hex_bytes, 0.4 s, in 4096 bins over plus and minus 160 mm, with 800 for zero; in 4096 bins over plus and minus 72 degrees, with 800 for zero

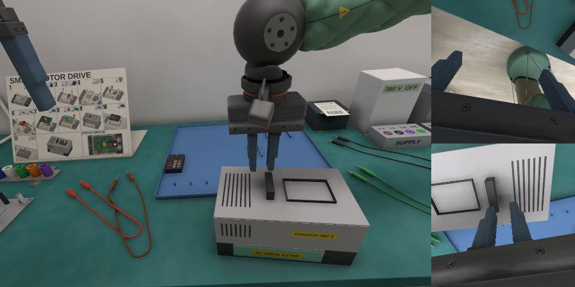R 65 234 301, 0 100 0, -100 0 2, 20. L -255 67 214, 0 100 0, 99 0 16, 110. Camera 1251, -4 53 85, 100 7 0

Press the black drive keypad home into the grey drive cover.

4A7B3189A7FC80150474A8177FD80C800800801000
